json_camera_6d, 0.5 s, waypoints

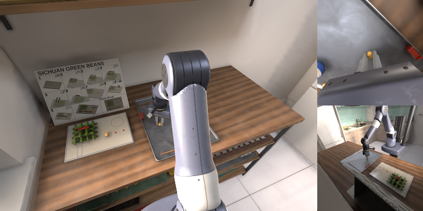R 8 96 840, 0 72 69, -96 -19 20, 16. Base. Camera 674, 0 -72 -70
{"arm": {"position": [0.008, 0.096, 0.840], "rotation": [-0.271, 0.665, -0.696, -0.963, -0.186, 0.197], "gripper": 0.016}, "base": [0.000, 0.000, 0.000]}

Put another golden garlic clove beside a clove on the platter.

{"arm": {"position": [-0.025, 0.070, 0.802], "rotation": [-0.259, 0.668, -0.698, -0.966, -0.178, 0.188], "gripper": 0.010}, "base": [0.000, 0.000, 0.000]}
